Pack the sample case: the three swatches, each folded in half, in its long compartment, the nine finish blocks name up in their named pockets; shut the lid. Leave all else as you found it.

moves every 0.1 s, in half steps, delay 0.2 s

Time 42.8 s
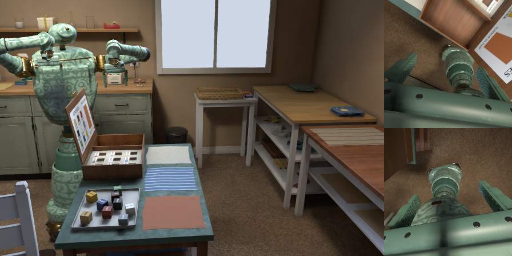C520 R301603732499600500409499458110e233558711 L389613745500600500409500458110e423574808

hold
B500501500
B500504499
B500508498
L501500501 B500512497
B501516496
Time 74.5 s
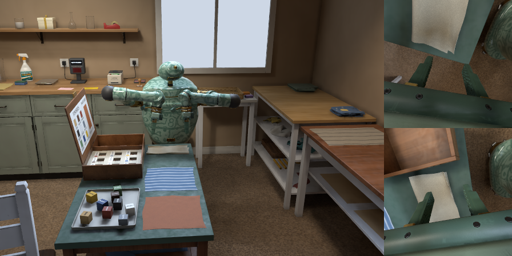C520 R441687748484597481491517598056e379623746 L493686750502598482491518598056e564638760

R530488492506476500500 L556478514508480503500
R536488489508472500500 L566474516510476505500
R537488488510470502500 L569472516511474503500
R537490488508468500500 L566474516511472501500
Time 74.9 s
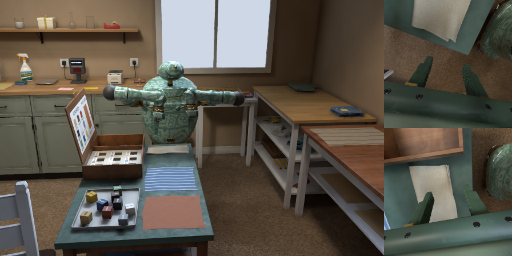C520 R446686746486598483477513596056e382622745 L502682752502599487479513597056e571635765

R537492488508468500500 L562474514511472501500
R536494489508468500500 L557476513511472503500
R537494491508468500500 L550480511510472502500
R537496491508468500500 L543482509507472502500
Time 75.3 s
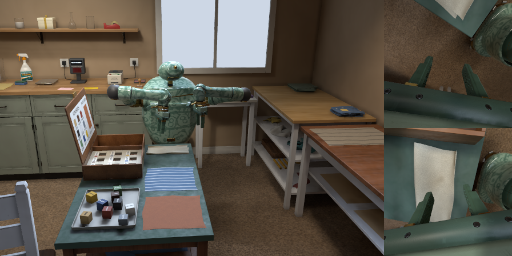C520 R454684743488598487454506589056e388621744 L516677755501600496459504591056e583632777

R534498490508470500500 L541482506504472502500
R534500490507470499500 L539484505501472499500
R536500492506468497500 L538484503501470499500
R536502492504466499500 L535484503501470499500
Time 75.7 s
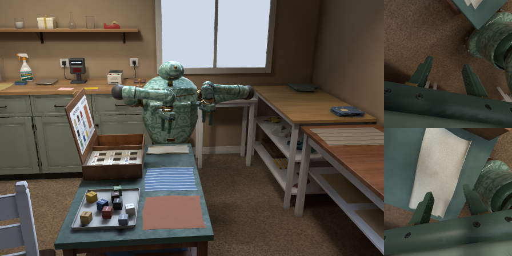C520 R462684741490599492435500576056e394621743 L525673757499600500441500581056e590631787

R536504492504468499500 L537484502499472499500
R533508492504468499500 L535486500499472499500
R533510492504468499500 L533486500500470500500
R533510492503468497500 L530486500500470500500
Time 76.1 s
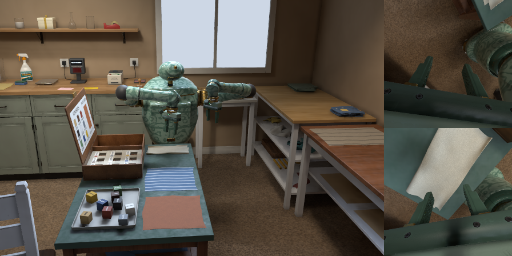C520 R471685739493600494416498554056e402622742 L535670757500600500423500563056e594630796

R534512493501468499500 L530488500501470499500
R534514493503468500500 L528488499501470499500
R534516493504466499500 L524488497500472500500
R533518495503468497500 L521490497500472500500
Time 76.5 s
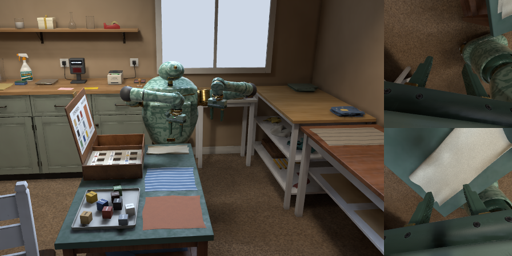C520 R477687737495600495406497535056e407623741 L540667757500600501411500546056e595630800

R531518493503468497500 L520492495499470499500
R531520493504468499500 L516494494499472499500
R529522496504470499500 L510494493500474500500
R524520497501474499500 L507496493500476500500
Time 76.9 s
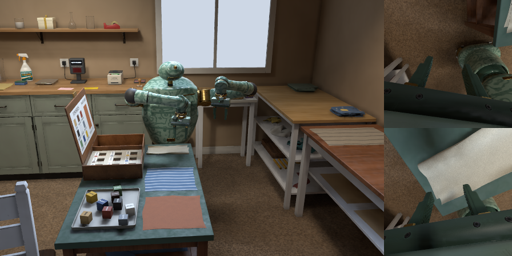C520 R486692735497600498400497508056e415627741 L545665755500600500403500523056e597629803

R520514498501480499500 L504496496500482500500
R514510498501486499500 L503498497500488500500
L501498499500494500500
R501500501500498500500
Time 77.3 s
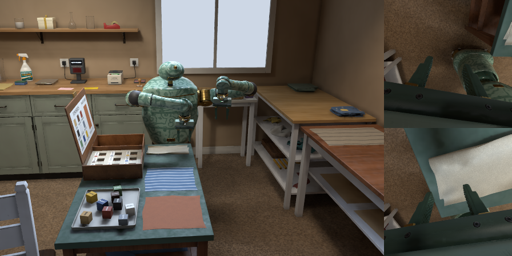C520 R490696735497600500400497492056e419629741 L547665754500600500400500510056e596629803

hold
hold
R500508500
R499518501
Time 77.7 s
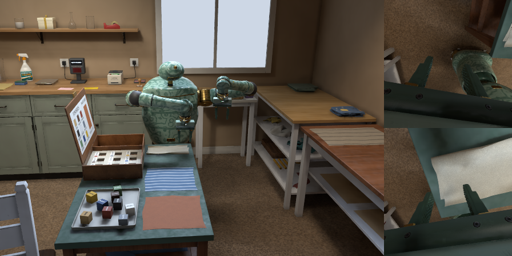C520 R491696735497600500401497490056e420630741 L547665754500600500400500508056e596629803

R499530501
R499536501
R500538500
R499536501
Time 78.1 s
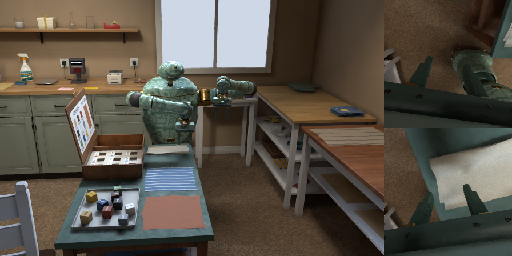C520 R490702735497600500401497490056e420633740 L547665754500600500400500508056e596629803

R499528501
R499518501
R500508500
R500502500
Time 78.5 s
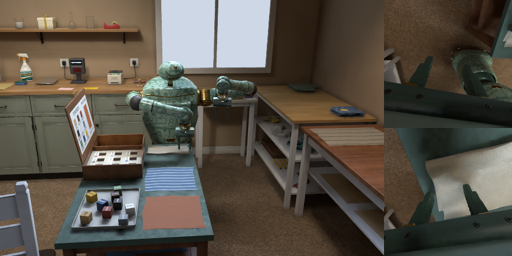C520 R490709735497600500401497490056e421637739 L547665754500600500400500508056e596629803

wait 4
R499500501
R499502501
R500504500
hold
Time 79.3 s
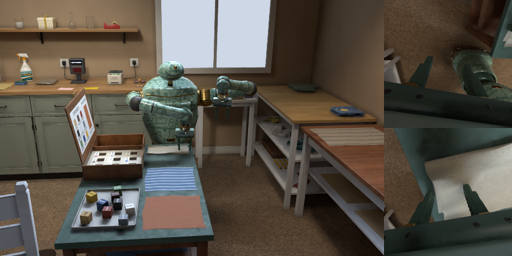C520 R490709735498600500401498490056e421637739 L547665754500600500400500508056e596629803

R500502503
R500502503
R499502501
R500502500
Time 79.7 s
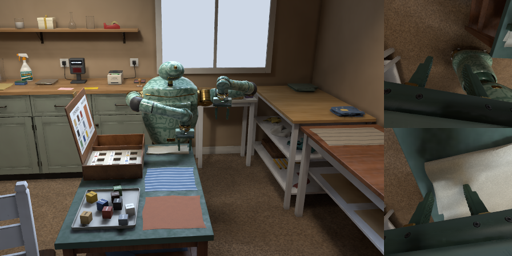C520 R490710735498600500401498490056e421638739 L547665754500600500400500508056e596629803

R500502500500500500487
hold
hold
R500502503500500500497
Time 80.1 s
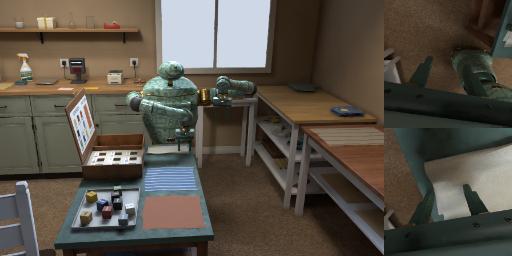C520 R490710734497600500401497490043e421638739 L547665754500600500400500508056e596629803

hold
hold
R501502501499500499490
hold
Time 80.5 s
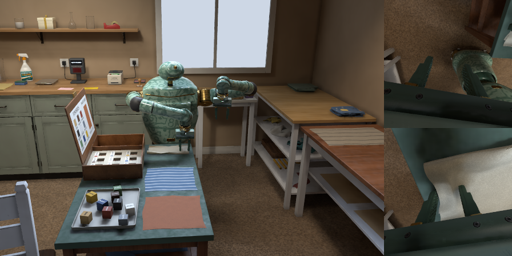C520 R490710734497600500401497490040e421638739 L547665754500600500400500508056e596629803

R500502500501500499490
R500502500501500499490
R501502501500500500497
hold
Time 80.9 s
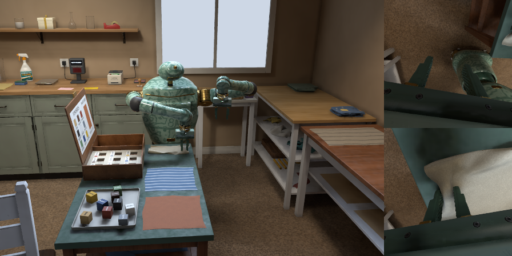C520 R490710734497600500400497490021e421638739 L547665754500600500400500508056e596629803

R501502501500500500491
hold
R501502501500500497496
hold
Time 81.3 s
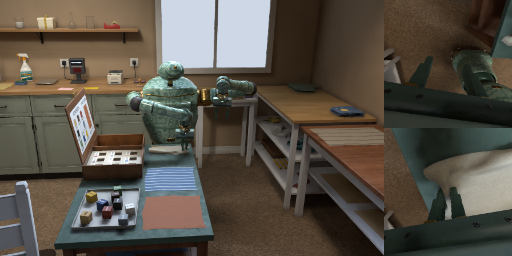C520 R490710734497600500400497491011e421638739 L547665754500600500400500508056e596629803

R501502501500500500500
hold
hold
R501500501
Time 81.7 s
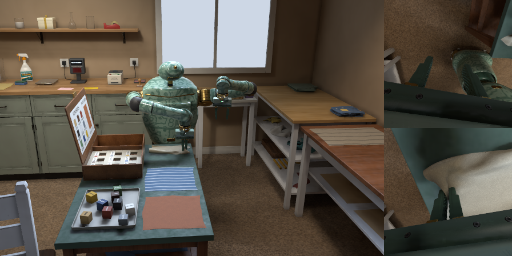C520 R490710734497600500400497491006e421638739 L547665754500600500400500508056e596629803

hold
R501502501
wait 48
R499484501
R499464501
R496444501500498497500
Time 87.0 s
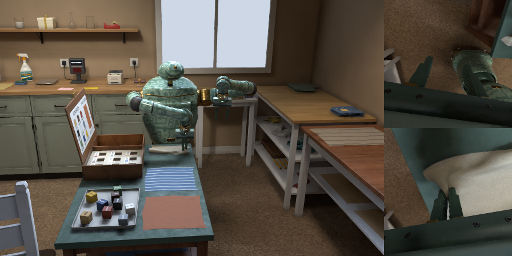C520 R490710735497600500400497491006e421638739 L547665754500600500400500508056e596629803

R493430501
R490424501
R489424502
R484426501
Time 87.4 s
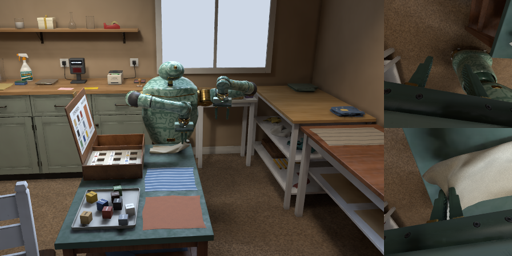C520 R489695734498600500401498490006e418628741 L547665754500600500400500508056e596629803

R483428499501500499500
R479428500
R475428499
R472428499499500499500
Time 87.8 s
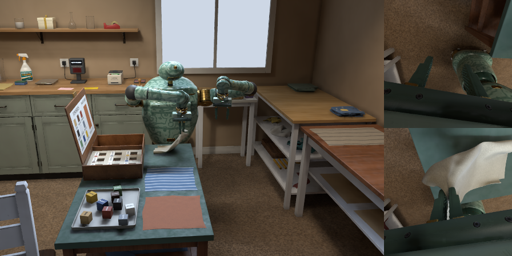C520 R485679734499600500400499490006e413619743 L547665754500600500400500508056e596629803

R469430498
R466432498
R463432498
R460430498501510499500
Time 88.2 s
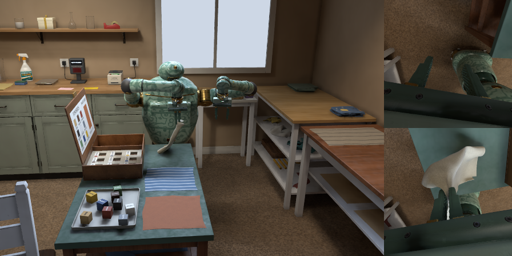C520 R478664733500600500400500490006e407611747 L547665754500600500400500508056e596629803

R459430499501520499500
R455430498500524500500
R455434498501528501500
R460448498501530501500
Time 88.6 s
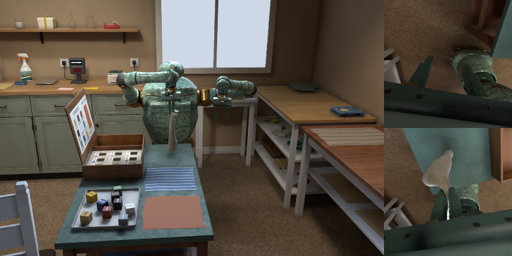C520 R469649732501600500400501502006e399603752 L547665754500600500400500508056e596629803

R468464497500532500500
R475474499500534500500
R477478499501536501500
R480482499501536501500
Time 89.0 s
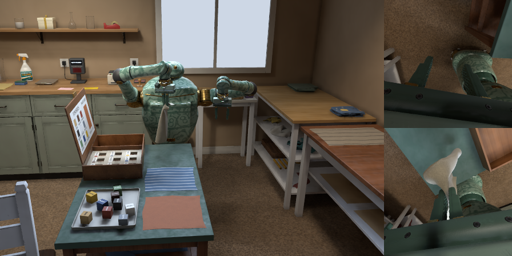C520 R462640732501600500404501527006e394599756 L547665754500600500400500508056e596629803

R482484500500536500500
R484484501500536500500
R486486499500536500500
R487488501501536501500
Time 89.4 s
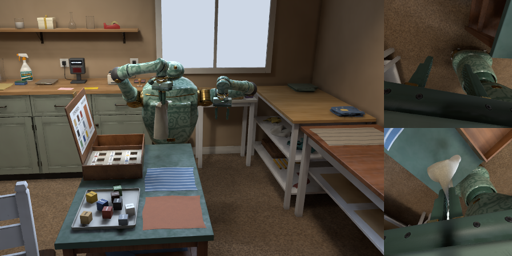C520 R458636731501600500415501552006e392598758 L547665754500600500400500508056e596629803

R486490502501536501500
R486490499500536500500
R486492499500536500500
R484492501500536500500
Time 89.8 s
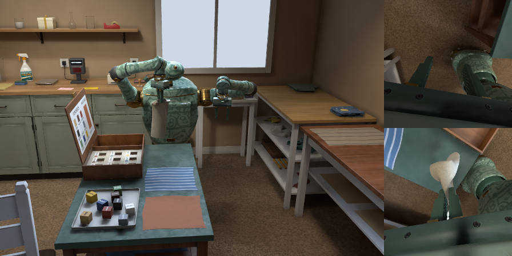C520 R455634731500600500432500574005e390597759 L547665754500600500400500508056e596629803

R484494501500536500495
R482496500500536500500
R480496499500536500500
R479496498500536500500
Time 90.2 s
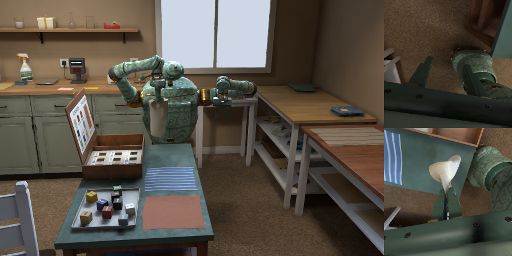C520 R451633731500600500455500589004e387597760 L547665754500600500400500508056e596629803

R477496499500536500500
R477496499500536500500
R477496499500536500500
R476496500501536501500
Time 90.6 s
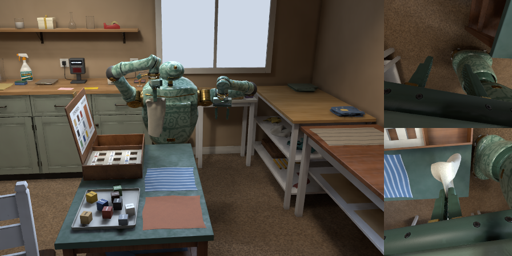C520 R447632730500600500481500598004e383597761 L547665754500600500400500508056e596629803

R476498500501536501500
R475498499500536500500
R475498499500536500500
R475498499500536500500
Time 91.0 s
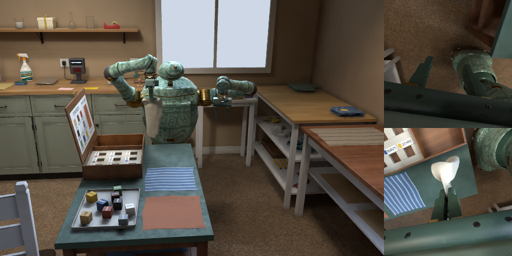C520 R441632730500600500509500600004e379597762 L547665754500600500400500508056e596629803

R475498499500538500500
R473498500500536500500
R473498500500536500500
R475498499500536500500
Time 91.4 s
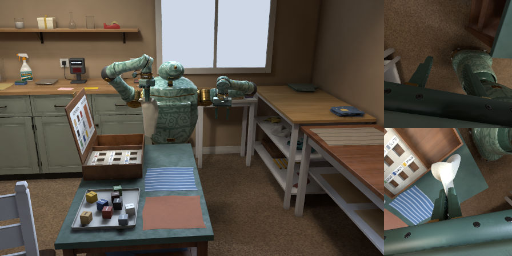C520 R437632729500600500533500594004e376598763 L547665754500600500400500508056e596629803

R475498499501536501500
R475498499501538501500
R475500499500536500500
R475502499500536500500
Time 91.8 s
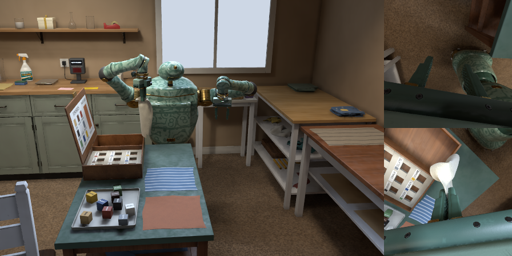C520 R430631729500600500561500579004e372599765 L547665754500600500400500508056e596629803

R475502499500536500500
R475502499500538500500
R475504499500536500500
R475504499500536500500
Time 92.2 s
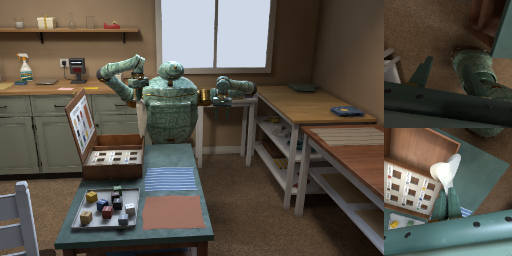C520 R425632728500600500580500560004e367600767 L547665754500600500400500508056e596629803

R475506499500536500500
R475506499501536501500
R475506499501536501500
R477506499500534500500
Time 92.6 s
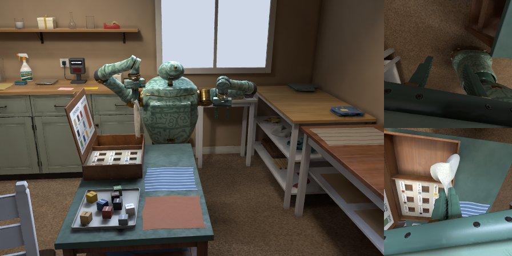C520 R419634728499600500593500536004e363602768 L547665754500600500400500508056e596629803

R479506500500528500500
R487502501500516500500
R496500501500506500500
R501498501
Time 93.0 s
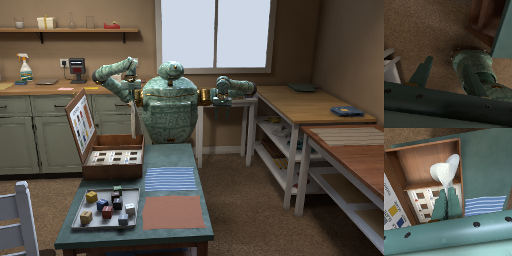C520 R415635727499600500599500517004e361604769 L547665754500600500400500508056e596629803

hold
hold
hold
hold
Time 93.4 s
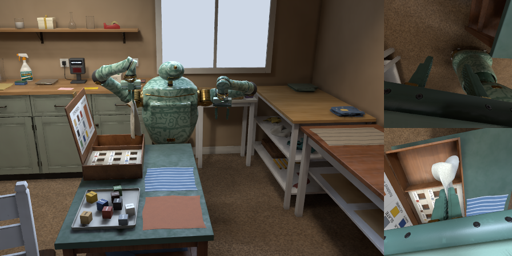C520 R415635727499600500599501516004e361604769 L547665754500600500400500508056e596629803

R500498503
hold
hold
hold
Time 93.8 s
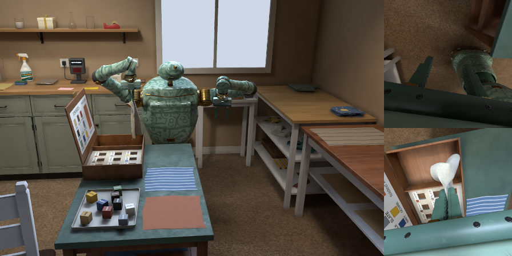C520 R415635727499600500599501516004e361604769 L547665754500600500400500508056e596629803

hold
R496500501500508500500
R492502500500512500500
R493502501500508500500
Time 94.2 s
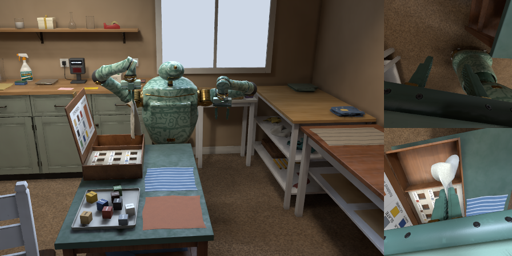C520 R415635728499600500599501513004e360604769 L547665754500600500400500508056e596629803

hold
hold
R500498500
hold
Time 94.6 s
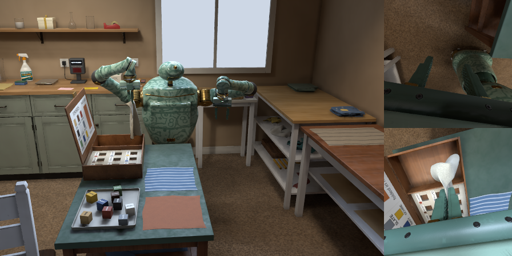C520 R414635728499600500599501510004e360604769 L547665754500600500400500508056e596629803

hold
hold
hold
hold
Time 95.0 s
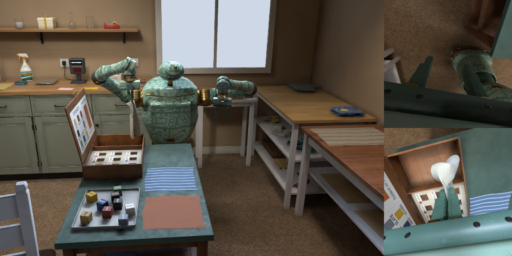C520 R414635727499600500599501510004e360604769 L547665754500600500400500508056e596629803

hold
hold
hold
hold
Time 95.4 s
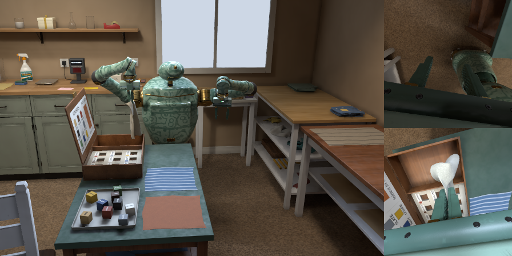C520 R414635727499600500599501510004e360604769 L547665754500600500400500508056e596629803

hold
hold
hold
hold
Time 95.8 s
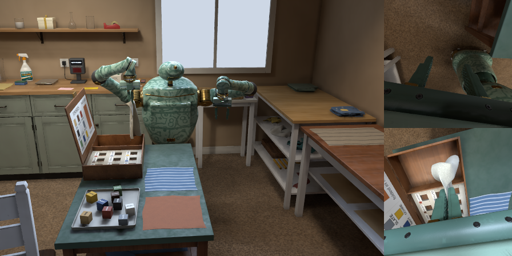C520 R414635727499600500599501510004e360604769 L547665754500600500400500508056e596629803

hold
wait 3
R484502501
R469506501
R464512502499502499500
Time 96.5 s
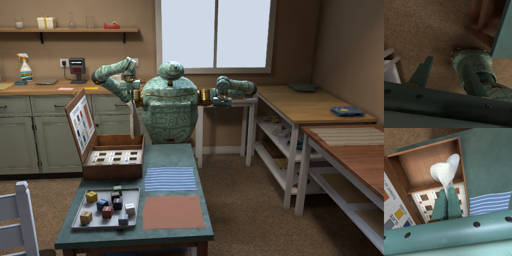C520 R414635727499600500599501510004e359605770 L547665754500600500400500508056e596629803

R473520503
R487536504
R501546504
R511546503
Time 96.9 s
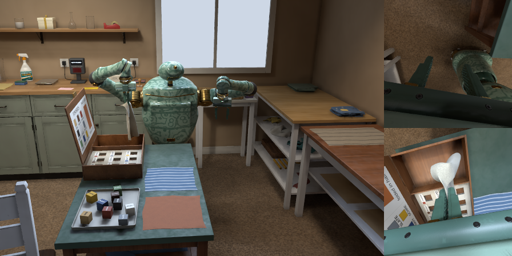C520 R407639727500600500600500510004e354609771 L547665754500600500400500508056e596629803

R518538505
R532530506
R544526506
R545526505
